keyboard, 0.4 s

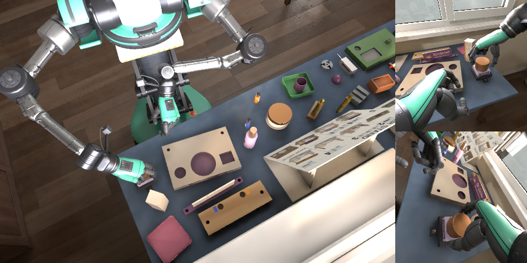R -256 960 274, -1 100 0, 99 1 -10, 70, tips 15 5 124, 24 89 125, 7 89 125, -10 40 66, -21 39 60. L -198 940 437, -46 84 -27, -50 0 87, 16, tips 17 -25 106, 17 -68 107, 6 -44 74, -10 -40 66, -22 -39 59. Base. Camera 1026, -5 91 41, 100 5 0

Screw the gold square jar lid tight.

R> q46
